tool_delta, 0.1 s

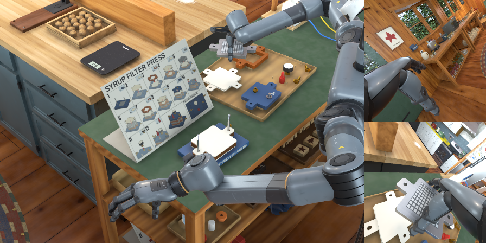R 174 1137 1774, 1 100 1, 12 -1 99, 96, tips 21 -13 122, 31 124 113, 6 120 117, -19 120 115. L -150 1024 848, -44 89 -10, 88 45 16, 96, tips 17 13 122, 29 -106 123, 6 -107 125, -18 -107 121. Base. Camera 1294, -2 65 76, 100 3 0

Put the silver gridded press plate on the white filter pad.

R507463487501500481500t497534505i499485507m501481504r502485505 L500500500t500500500 B500500500
